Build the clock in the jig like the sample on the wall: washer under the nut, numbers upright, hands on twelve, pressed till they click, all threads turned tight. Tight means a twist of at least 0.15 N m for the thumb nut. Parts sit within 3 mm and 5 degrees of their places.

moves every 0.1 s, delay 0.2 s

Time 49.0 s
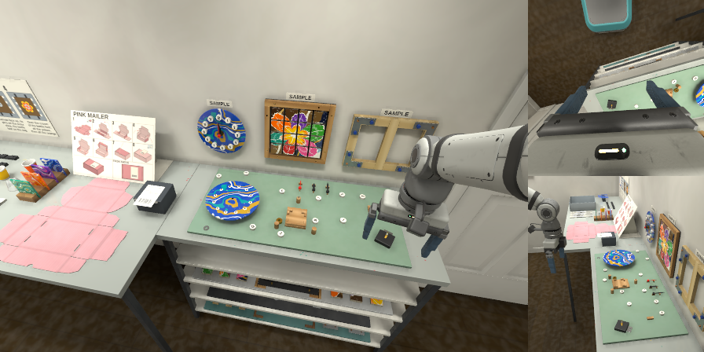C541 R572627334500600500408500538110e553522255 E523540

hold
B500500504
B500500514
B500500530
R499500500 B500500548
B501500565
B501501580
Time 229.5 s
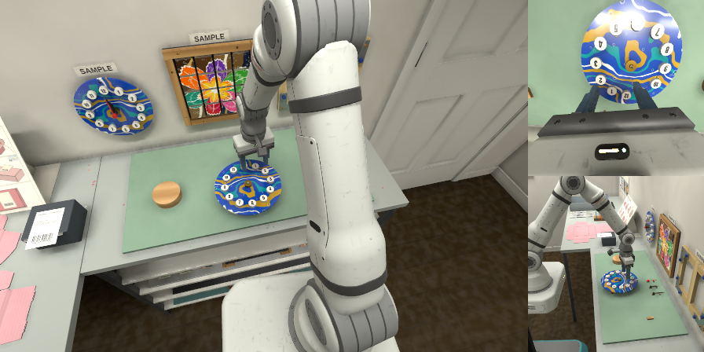C554 R493666384500600499406499465053e515539328 E493553

R499502556501507500500
R500514546500506500500
R500527533500505500500
R499530517
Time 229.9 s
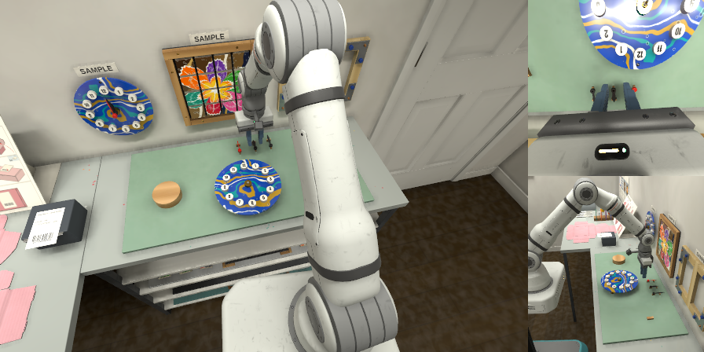C554 R493667408500600499403499474024e514552341 E493553

R499524506
R500513500
hold
hold
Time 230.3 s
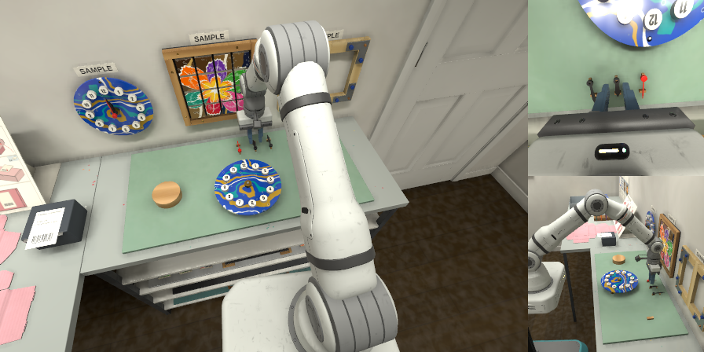C554 R493678415500600499403499478024e513560347 E493553

hold
hold
hold
R499507500
R498514500501499499500
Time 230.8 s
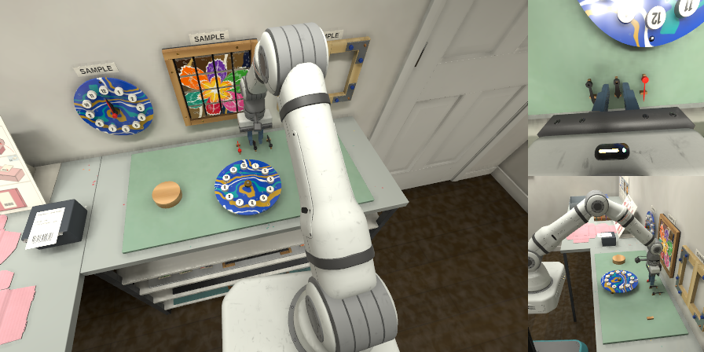C554 R493679415500600499403499478024e513559347 E493553

R498518500
R499516500
R501510500
hold
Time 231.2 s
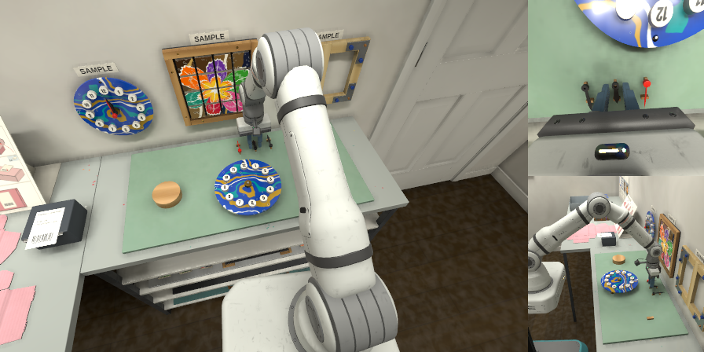C554 R492685415501600500403501477024e512563349 E493553

hold
R500499499500500500476
hold
hold
R500500500
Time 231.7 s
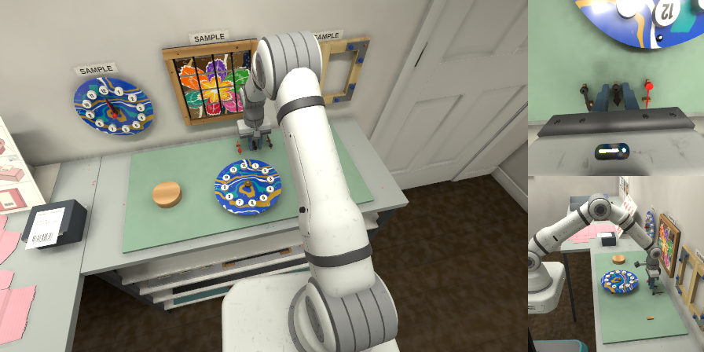C554 R492686415500600500403501477021e512563349 E493553

hold
hold
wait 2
R500490500
R500478498
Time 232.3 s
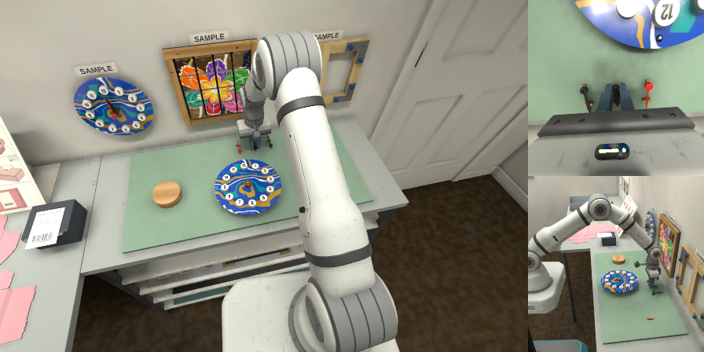C554 R492686415500600500403501477013e512564349 E493553

R499463491
R498457480
R496466462
R495483446
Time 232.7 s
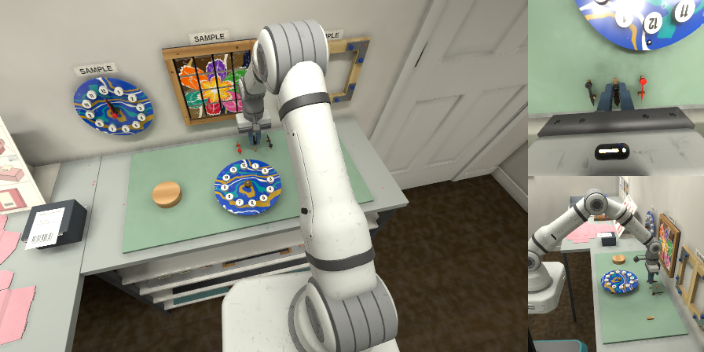C554 R492673411500600501403501477013e513554342 E493553

R493495438
R493499437499501500500
R494500439
R495501443
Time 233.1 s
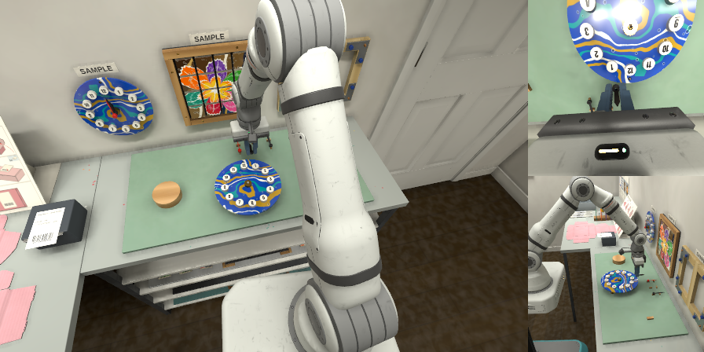C554 R490668387501600501403501477013e512541328 E493553

R495505458
R497508475
R499507490
hold
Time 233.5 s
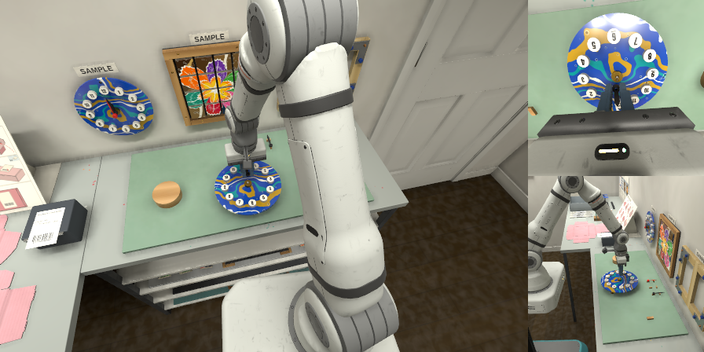C554 R488670369501600500402501478013e511535321 E493553

hold
hold
R500501501
R500503502500499501500
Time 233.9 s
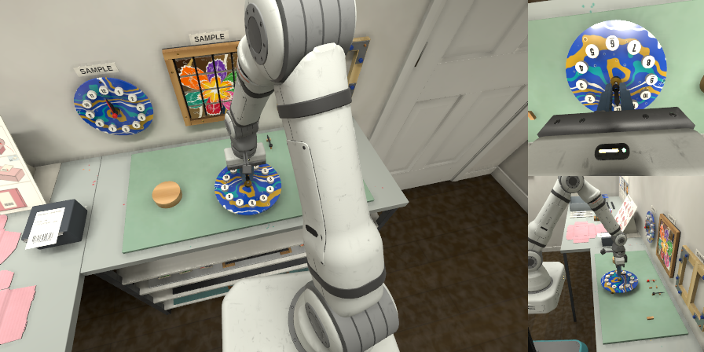C554 R488671368501600500403501478013e511535321 E493553

R500505502
R500507501500499500500
R500508500
R500508499
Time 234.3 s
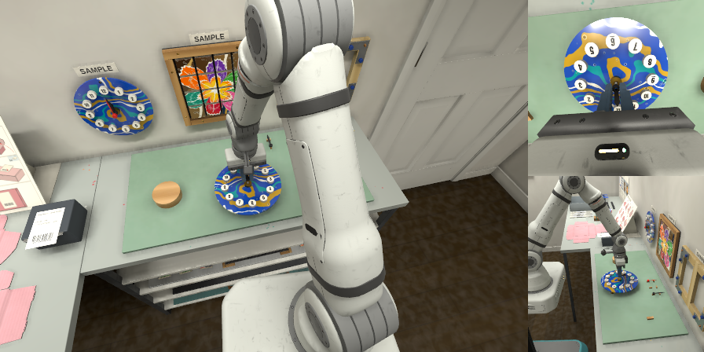C554 R488673369500600500403500477013e510537322 E493553

R500508500
R500508500
hold
hold
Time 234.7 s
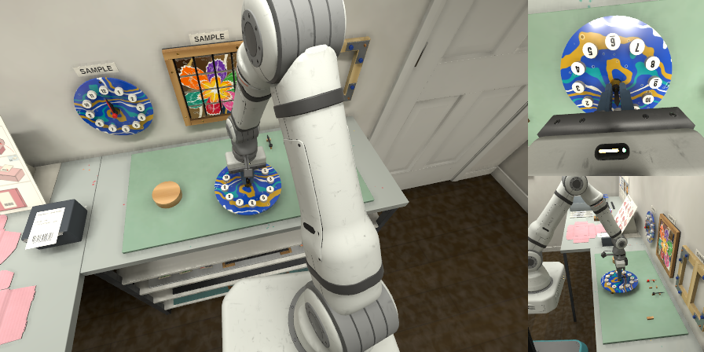C554 R488676369500600500403500476013e509538324 E493553

hold
R500504500
R499507500
hold
hold
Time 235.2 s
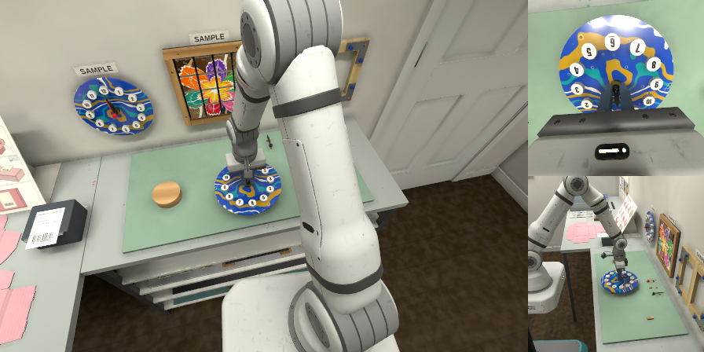C554 R488677369500600500403500476013e509539325 E493553

R499504500
R499501500500500500510
R500501500500500500509
hold
hold
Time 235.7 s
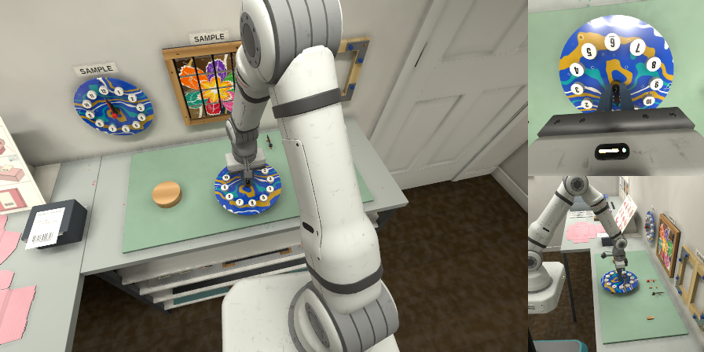C554 R488677369501600500403501476013e509539324 E493553

hold
hold
hold
hold
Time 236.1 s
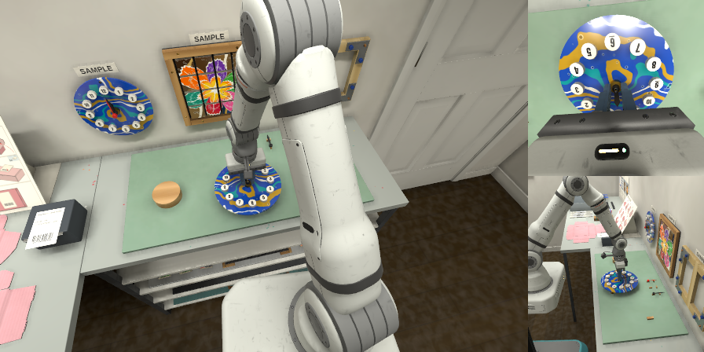C554 R488677369500600500403500476022e509539325 E493553

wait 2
R500494501
R500490501500500501487
R500492500
R500497500
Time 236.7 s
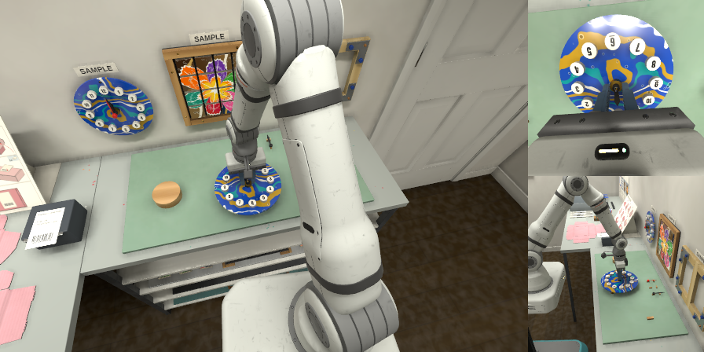C554 R488675369500600500403500476022e510538324 E493553

hold
hold
hold
hold
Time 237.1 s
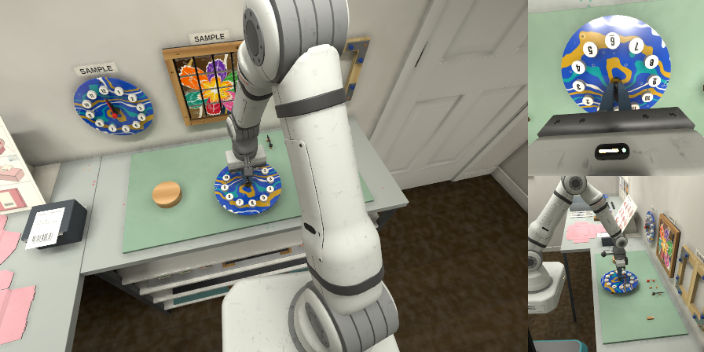C554 R488674369500600500403500476008e510537323 E493553

hold
R500501499
R500502499
R500504499
R500504500
R500503500
hold
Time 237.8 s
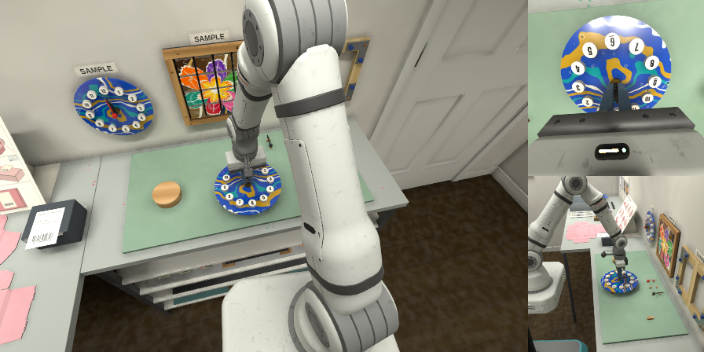C554 R488676369500600500403500476008e510538324 E493553

hold
R500505500
R500508500
R500512500
R500515500
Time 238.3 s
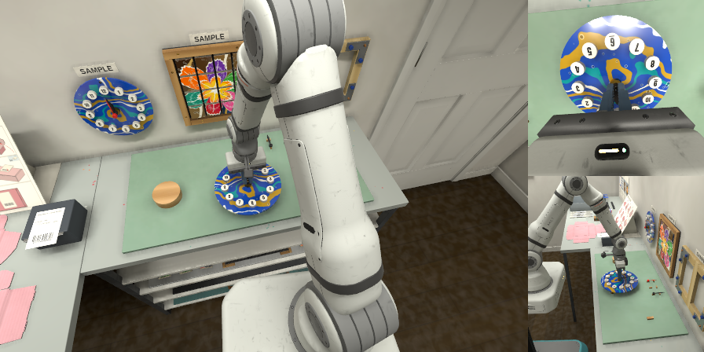C554 R488676369499600500403500476008e509538325 E493553

R500516500
hold
hold
R500510500
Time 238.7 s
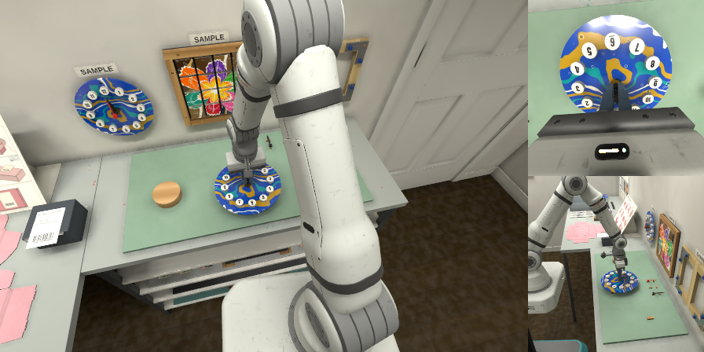C554 R488676370499600501403499476008e509538325 E493553

R500504500
R500498500
R500493500500500500514
R500492500
hold
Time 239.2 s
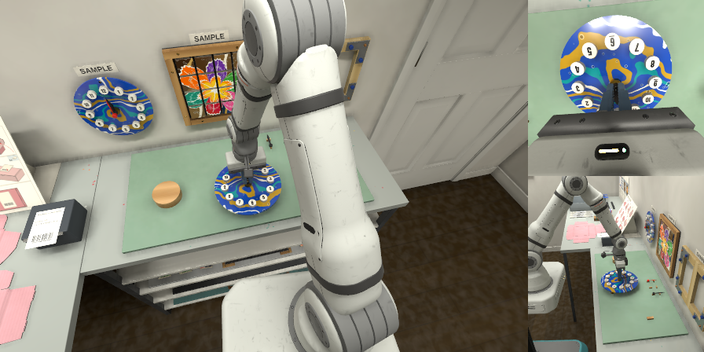C554 R488675369500600500403500476008e510537323 E493553

R500499500
hold
hold
R501492502
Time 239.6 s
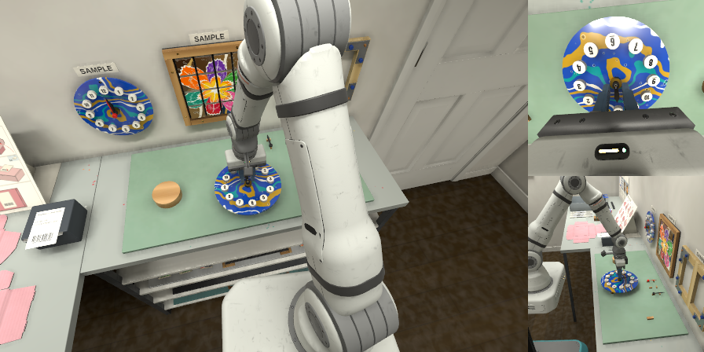C554 R488673369500600500403500476022e510537322 E493553

R503486506
R509486520500501500503
R514492535
R519497547
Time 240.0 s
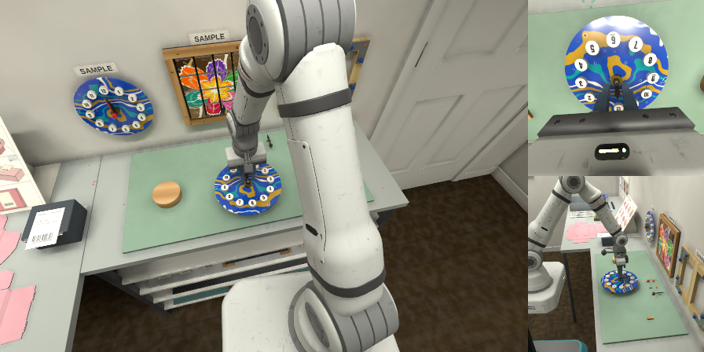C554 R489670371500600500403500476022e512536322 E493553

R521499551
R521500551
R521500551
R521500552
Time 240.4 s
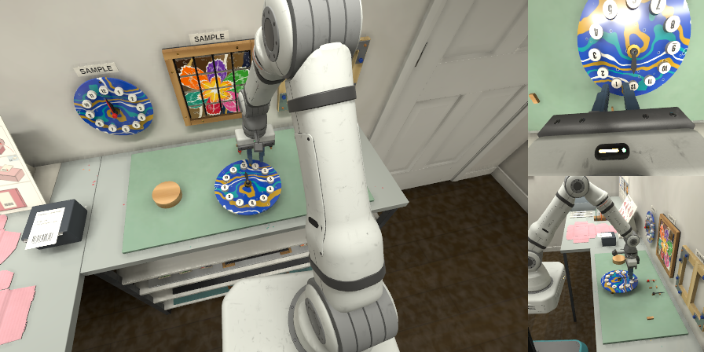C554 R496668390499600500403499477025e517542332 E493553

R521502551
R518512543
R514521533
R508524519
